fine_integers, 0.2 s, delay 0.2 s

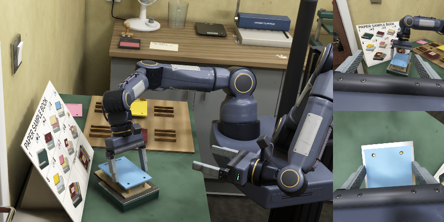R 537 87 83, -14 36 -92, 93 37 0, 99. L 405 327 270, 69 -72 -7, -72 -68 -9, 110. Base. Camera 920 1366 966, -32 -84 -44, -95 31 9
53673,8709,8342,-15644,-23200,-3183,9889,40510,32673,27010,18044,-8727,17515,11000,0,0,0

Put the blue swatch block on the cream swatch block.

53655,8726,6661,-15643,-23194,-3182,8800,40513,32658,27009,18040,-8733,17520,11000,4,4,2
